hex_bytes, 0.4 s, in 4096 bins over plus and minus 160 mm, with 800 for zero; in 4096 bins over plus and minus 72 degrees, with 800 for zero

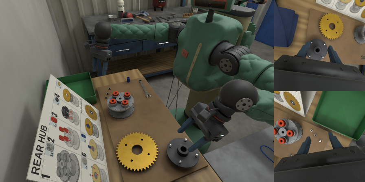R -209 457 730, -19 94 -29, -84 0 55, 60. L 160 462 309, -51 86 -6, -29 -10 95, 60. Camera 616, -1 63 77, 100 1 0

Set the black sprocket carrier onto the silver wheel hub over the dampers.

8047FE80380080080073864585999E8C370478A745
